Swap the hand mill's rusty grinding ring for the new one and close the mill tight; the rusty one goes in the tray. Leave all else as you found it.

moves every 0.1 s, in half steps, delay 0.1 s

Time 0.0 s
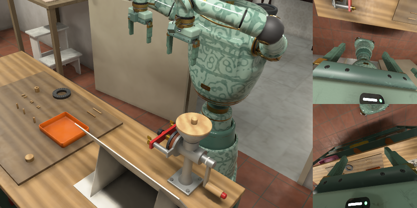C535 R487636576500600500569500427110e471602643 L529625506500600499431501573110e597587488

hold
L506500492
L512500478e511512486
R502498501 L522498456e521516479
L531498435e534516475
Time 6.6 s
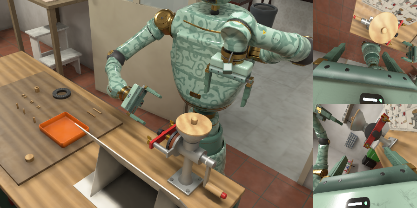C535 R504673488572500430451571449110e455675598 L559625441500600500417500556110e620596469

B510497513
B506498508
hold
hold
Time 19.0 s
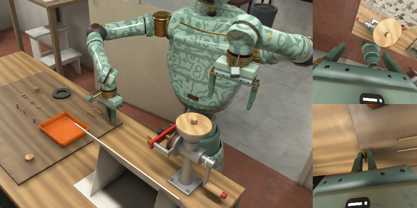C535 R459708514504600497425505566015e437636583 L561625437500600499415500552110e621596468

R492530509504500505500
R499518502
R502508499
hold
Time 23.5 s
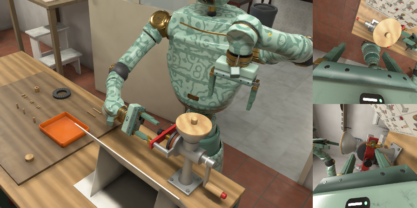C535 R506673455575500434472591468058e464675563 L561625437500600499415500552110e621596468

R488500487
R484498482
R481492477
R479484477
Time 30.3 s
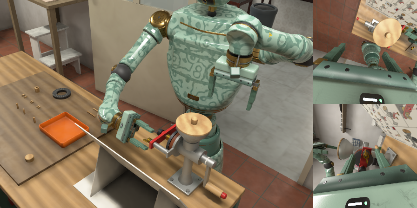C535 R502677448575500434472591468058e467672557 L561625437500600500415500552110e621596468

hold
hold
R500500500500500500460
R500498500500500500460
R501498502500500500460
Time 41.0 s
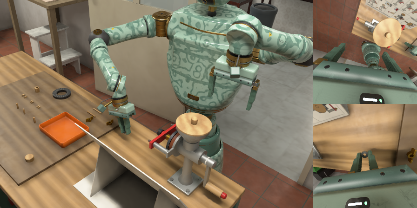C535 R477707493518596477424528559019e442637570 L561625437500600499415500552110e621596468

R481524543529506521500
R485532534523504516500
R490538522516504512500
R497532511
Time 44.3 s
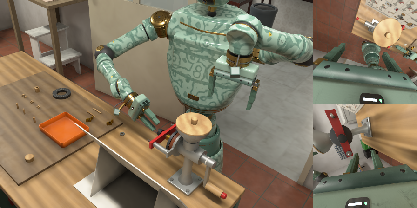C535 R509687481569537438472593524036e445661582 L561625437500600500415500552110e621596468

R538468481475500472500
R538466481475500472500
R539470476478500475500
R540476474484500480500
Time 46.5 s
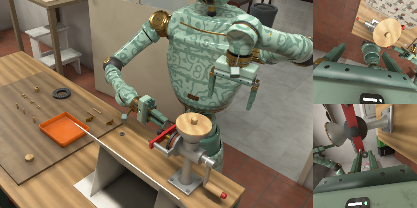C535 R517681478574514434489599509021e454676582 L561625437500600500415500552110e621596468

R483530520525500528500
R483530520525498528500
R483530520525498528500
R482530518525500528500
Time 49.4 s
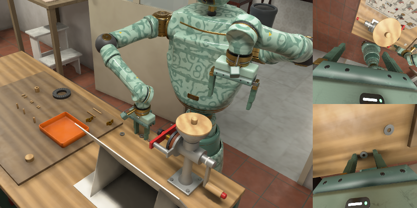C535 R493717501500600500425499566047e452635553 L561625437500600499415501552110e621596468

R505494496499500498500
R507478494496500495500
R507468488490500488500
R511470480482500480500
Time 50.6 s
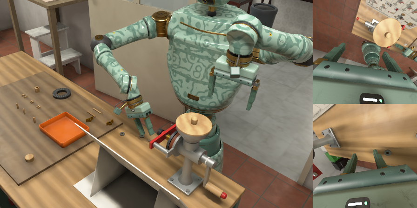C535 R500703487538587467435550557048e444642567 L561625437500600500415500552110e621596468

R512470471475502472500
R512470471475502472500
R512470471476500474500
R511470472476500474500
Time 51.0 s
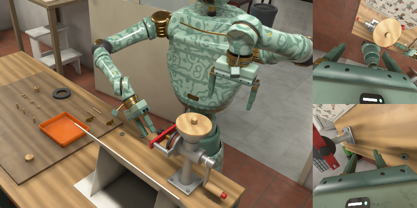C535 R503696480556567451450574545048e444650572 L561625437500600499415500552110e621596468

R511470474476500474500
R511470474476500474500
R511468474475500472500
R511468474475500472500
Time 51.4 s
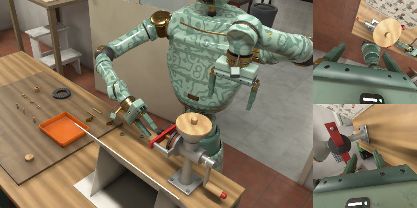C535 R505689474567545441466589529048e446658574 L561625437500600499415500552110e621596468

R511468474478500473500
R511468474478500473500
R511468474476500474500
R513468473476502474500
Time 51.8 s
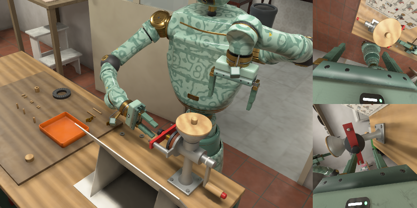C535 R507682467574519435486598512048e453670574 L561625437500600499415500552110e621596468

R521474471481502478500
R532486468488500487500
R536492467
R531496472
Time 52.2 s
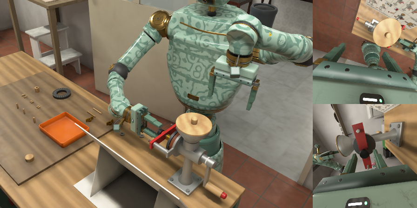C535 R512678460575501434499600500048e462678569 L561625437500600499415500552110e621596468

R520498482
R510500493
hold
R501500502
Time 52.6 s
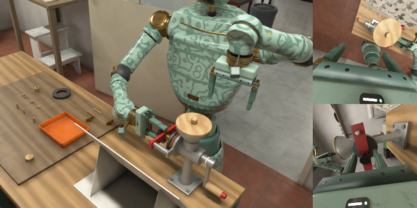C535 R516677457575501434499600500048e466678565 L561625437500600499415500552110e621596468

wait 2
R501500502500500500460
R501500502500500500460
R500498500500500500461
hold
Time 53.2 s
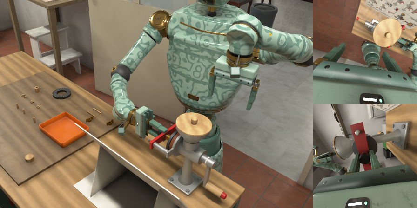C535 R516677457575501434499600500027e466678565 L561625437500600500415500552110e621596468

R497500503
R486500515
R471500527
R456504534503500503500
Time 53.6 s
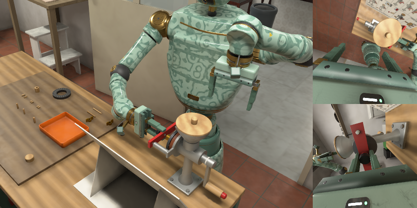C535 R515677458575501434499600500027e465678566 L561625437500600500415500552110e621596468

R447510534509500510500
R449520525516500518500
R454522514520500525500
R458526506524500526500
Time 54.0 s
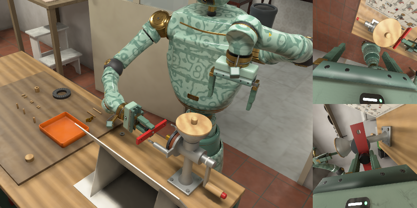C535 R503681465574514434489599509028e457674573 L561625437500600500415500552110e621596468

R456526507525500528500
R454528507525500528500
R454526507525500528500
R455526509523500529500
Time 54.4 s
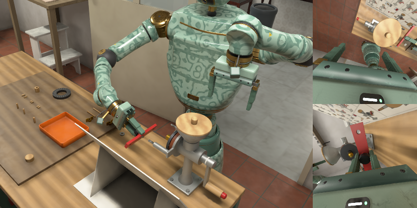C535 R493688466568542440469591528028e449662571 L561625437500600499415500552110e621596468

R455526509523500529500
R453526510525500528500
R453524510525500528500
R453524510525500528500
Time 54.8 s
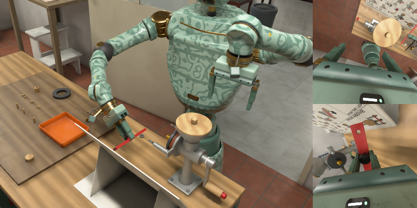C535 R482695468556567450450575544028e446651567 L561625437500600499415501552110e621596468

R455524509525500528500
R455524509523500529500
R451524510525500528500
R449524511525500528500
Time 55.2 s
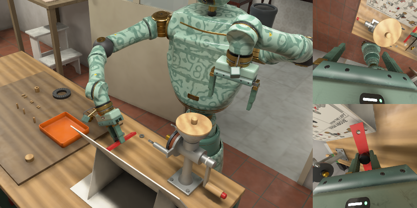C535 R472701470539585465436552556028e447643561 L561625437500600499415500552110e621596468

R453524510525500528500
R453524510525500528500
R451522510525500528500
R451520512525500528500
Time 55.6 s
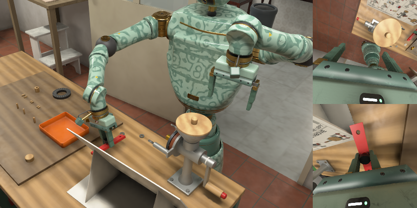C535 R461706472519597483428526564028e452638553 L561625437500600499415501552110e621596468

R455522511522500527500
R467530508516500520500
R479536506512498513500
R491530505506498507500
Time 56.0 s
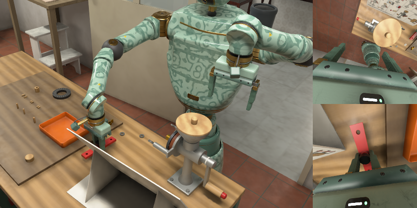C535 R451713475502600499426503567028e460637545 L561625437500600499415501552110e621596468

R499518502501500504500
R501508502
hold
hold
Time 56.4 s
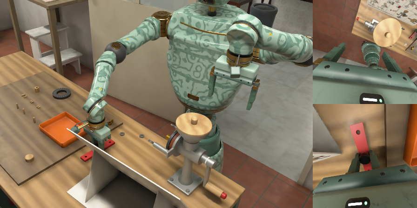C535 R451716475499600500425500566028e463640542 L561625437500600499415500552110e621596468

R502506501499500498510
hold
R501498502500500500500
R501478502
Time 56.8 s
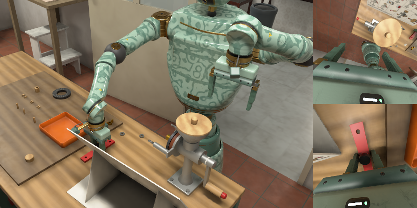C535 R451717475500600500425500566038e463640543 L561625437500600500415500552110e621596468

R504460499499500498500
R519448494493500490500
R537444491484500482500
R545456489479500477500
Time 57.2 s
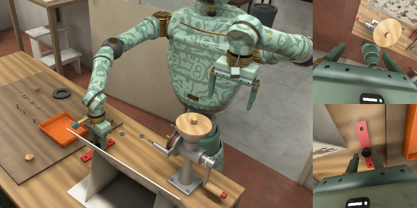C535 R454708474505600496425506566038e460636544 L561625437500600500415500552110e621596468

R550472487478500475500
R554480486478500473500
R554480486475500472500
R552478487475500472500
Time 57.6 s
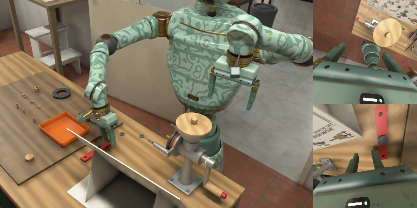C535 R465701471523595479429531563038e453635552 L561625437500600500415500552110e621596468

R552478487477500471500
R552480487477500471500
R552478487476500474500
R552476487476500474500
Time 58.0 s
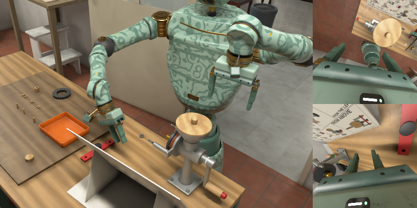C535 R475697468540584465437554556038e449641558 L561625437500600500415500552110e621596468

R550476487475500472500
R551478489475500472500
R551476489476500474500
R550476487478500473500
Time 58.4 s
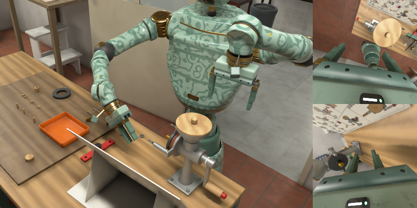C535 R488692464557564449452577542038e448649563 L561625437500600500415500552110e621596468

R550476487477500471500
R549474490475500472500
R550474492476500474500
R549474490476500474500
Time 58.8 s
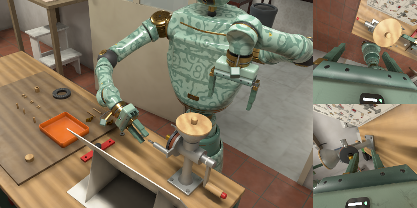C535 R497687462567544440467590529038e451660566 L561625437500600500415500552110e621596468

R549474490476500474500
R549474490476500474500
R547474490478500473500
R548478486481500477500
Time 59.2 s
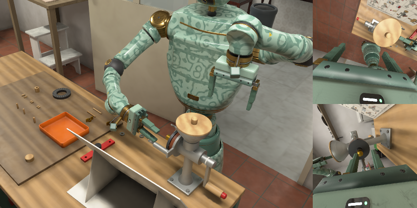C535 R510680459574515434489599509038e458671566 L561625437500600500415500552110e621596468

R546484480485500484500
R541492476491500490500
R531498478
R518500489
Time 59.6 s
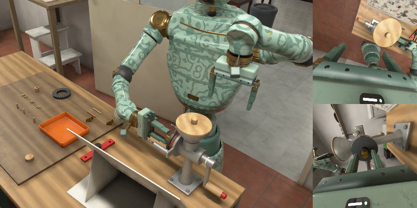C535 R519678454575500434500600500038e468678563 L561625437500600499415500552110e621596468

hold
hold
hold
R500498500500500500462
hold
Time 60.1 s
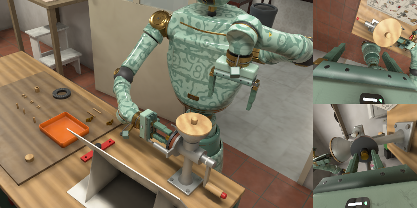C535 R520678453575500434500600500038e469678561 L561625437500600499415500552110e621596468

hold
hold
R497500505
R486500515
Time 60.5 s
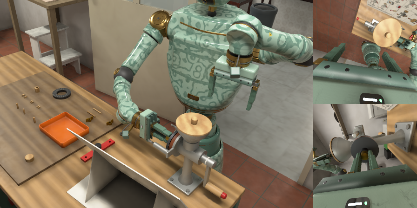C535 R520678453575500434500600500021e469678561 L561625437500600500415500552110e621596468

R471502527501500502500
R458508535509500510500
R451514539515500516500
R449520540519500523500
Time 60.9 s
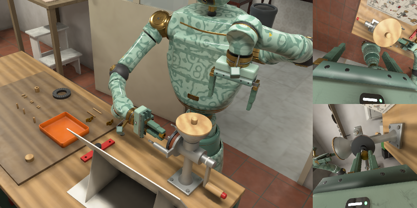C535 R514679458574504433497600503021e464677566 L561625437500600500415500552110e621596468

R449524538522498527500
R449526538525498528500
R449526538525500528500
R449526540525500528500
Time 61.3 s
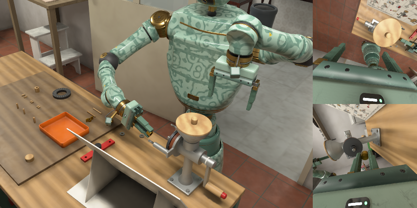C535 R503684467571529436478596519021e451666573 L561625437500600500415500552110e621596468

R449524540525498528500
R447524539527498528500
R447524539525500530500
R447524540525500530500
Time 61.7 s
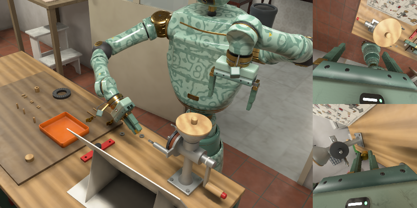C535 R491690475562555445459583537021e444654576 L561625437500600500415500552110e621596468

R447524540525500528500
R445524541525500528500
R445522541525498528500
R445522541525500528500
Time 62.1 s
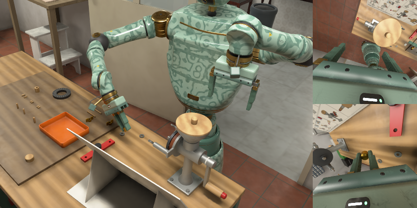C535 R477696486545579459441561553021e440645578 L561625437500600500415500552110e621596468

R445522541525500528500
R445520541525500528500
R445520541525500528500
R446520543527498529500
